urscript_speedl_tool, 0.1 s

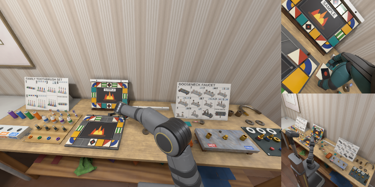R -114 541 495, 0 100 2, 7 -2 100, 39, tips 12 14 105, 18 65 105, 4 66 105. Base. Camera 615, 0 55 83, 100 0 0

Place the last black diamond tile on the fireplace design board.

speedl(in_tool([0.005, -0.001, 0.001, 0.00, 0.00, 0.00]), a=5)
rq_move(179)
set_thumb([0.000, 0.000, 0.000])
set_index([0.000, 0.000, 0.000])
set_middle([0.000, 0.000, 0.000])
set_base([0.018, 0.280, -0.01])
